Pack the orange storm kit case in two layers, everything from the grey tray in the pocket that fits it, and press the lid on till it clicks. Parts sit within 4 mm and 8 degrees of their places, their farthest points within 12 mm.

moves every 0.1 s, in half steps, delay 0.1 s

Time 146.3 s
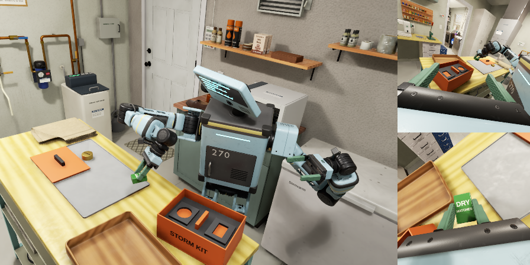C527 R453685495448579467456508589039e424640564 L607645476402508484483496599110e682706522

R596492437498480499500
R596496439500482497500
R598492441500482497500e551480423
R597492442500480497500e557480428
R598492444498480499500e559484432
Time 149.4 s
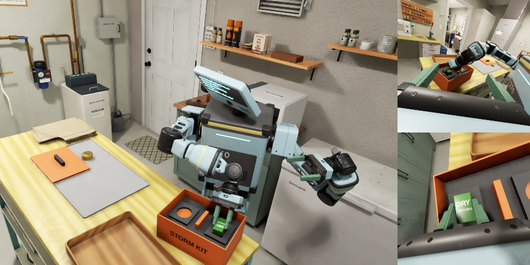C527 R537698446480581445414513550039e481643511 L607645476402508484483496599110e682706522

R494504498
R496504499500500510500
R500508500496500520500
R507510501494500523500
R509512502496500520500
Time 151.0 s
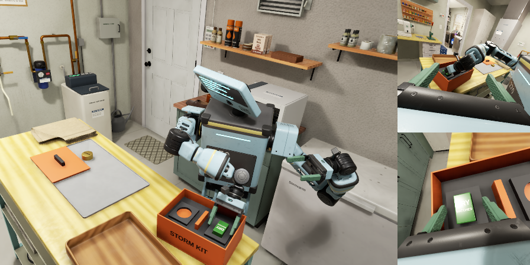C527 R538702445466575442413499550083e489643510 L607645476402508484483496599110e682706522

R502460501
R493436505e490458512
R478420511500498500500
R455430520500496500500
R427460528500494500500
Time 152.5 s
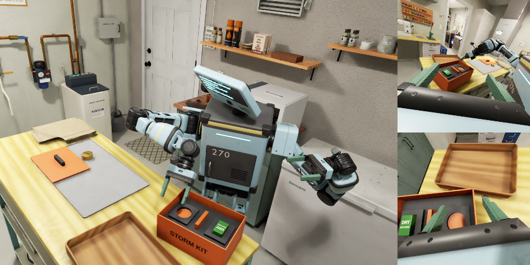C527 R486686465474575439408500539083e438636542 L607646476402508484483496598110e682706522

R404506541500496500500
R406504542500496500500
R408508546500494500500
R411510548500494500500e466530607
R411508551500494500500
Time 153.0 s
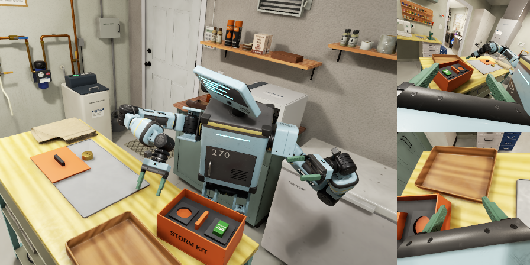C527 R460688477478574437406500534083e422644569 L607645476402508484483496599110e682706522

R410506556502494501500
R412510560502494501500
R416508561500494500500
R418508565500496500500
R418508568500496500500
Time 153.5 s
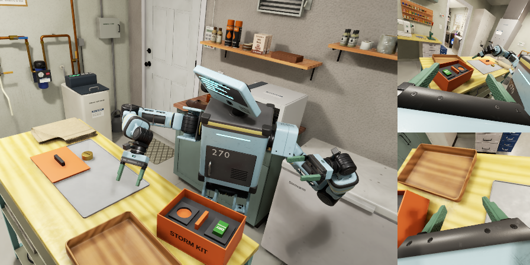C527 R434690494482575436404500527083e419658604 L607645476402508484483496599110e682706522

R419508570500494500500
R422508573502494501500e525542583
R425508575502494501500e528546573
R428508578500494500500
R430508579500494500500
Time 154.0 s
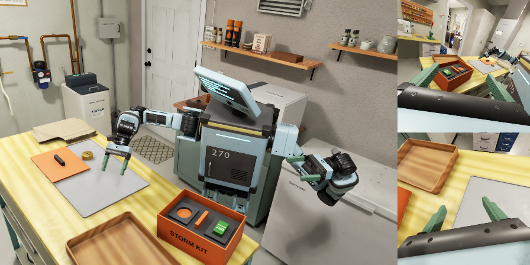C527 R415692512485575435403500523083e425667623 L607646476402508484483496598110e682706522

R431510583502494501500
R433506585500494500500e534534546
R436508587500494500500
R438508588502494501500
R439508590502494501500e526516529
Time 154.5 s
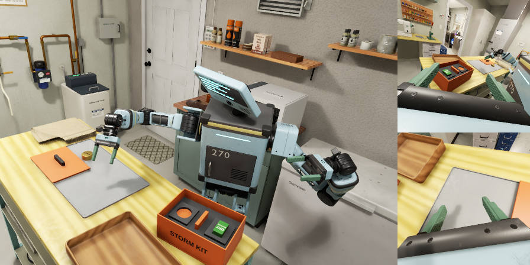C527 R396694535489575434401501517083e434676638 L607646476402508484483496598110e682706521

R439508590500494500500e519518518
R439508590500494500500e514516511
R439510590502494501500
R439510590502494501500
R439508590500494500500
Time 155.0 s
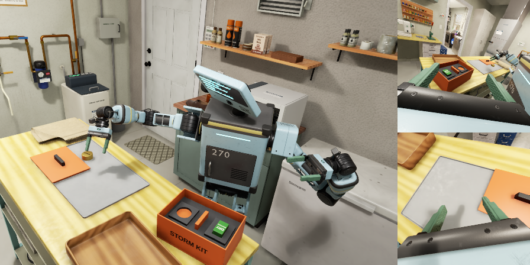C527 R379697560493575434401501511083e439680643 L607646476402508484483496598110e682706522

R439510590500494500500e491492492
R440514588502494501500e484494484
R444516581502496501500e481488482
R454520566502496501500e480486481
R467526550
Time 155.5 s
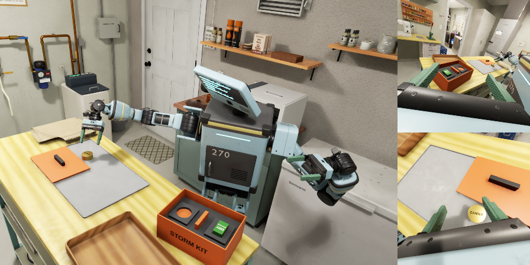C527 R363699584497575433400501505083e437678641 L607645476402508484483496599110e682706522

R479520529500498500500
R490518512
R495510503
R499504502
R500502500
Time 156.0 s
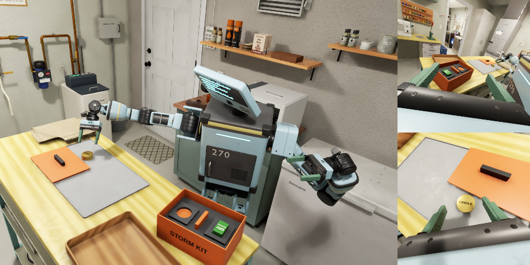C527 R358705592498575433400501503083e434676638 L607645476402508484483496598110e682706522

hold
hold
hold
R501518493
R501538486
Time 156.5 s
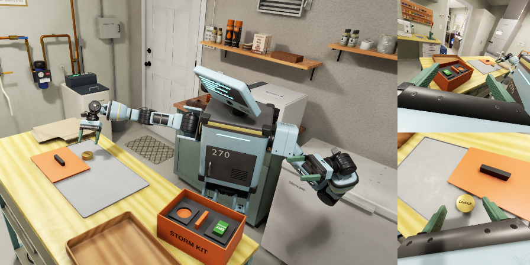C527 R358705592498575434400501504083e434676638 L607645476402508484483496599110e682706522

R498550480
R498554477
R499548479
R500538484502500501500e500518490
R500524490
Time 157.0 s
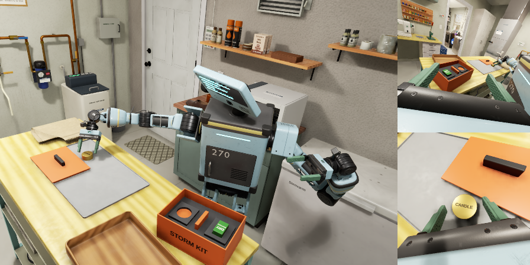C527 R358718587498575434400501503083e435680637 L607645476402508484483496599110e682706522

R501514496
hold
R500502500
hold
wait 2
R500500500500500500471
